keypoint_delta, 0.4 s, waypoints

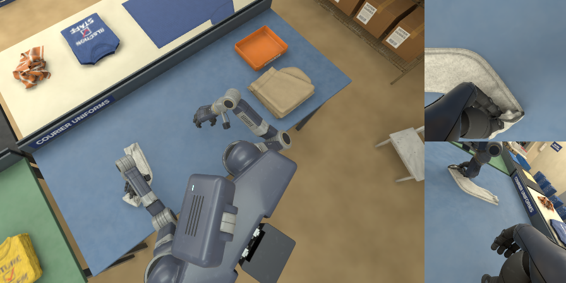R -45 1043 456, 0 100 0, -100 0 -7, 44, tips 15 17 124, 21 76 125, 4 76 125, -13 77 122, -28 79 109. L -415 1176 131, -31 54 -78, -19 -84 -50, 0, tips 15 -40 126, 21 -54 127, 4 -51 126, -13 -47 122, -28 -49 109. Base. Camera 2016, -1 94 33, 100 1 0

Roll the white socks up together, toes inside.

R499500500505501500496501499t500500500i500500500m500500500r500500500l500500500 L506498516500498498502505503t501482493i499510496m501504497r500497500l500497500 B500500500
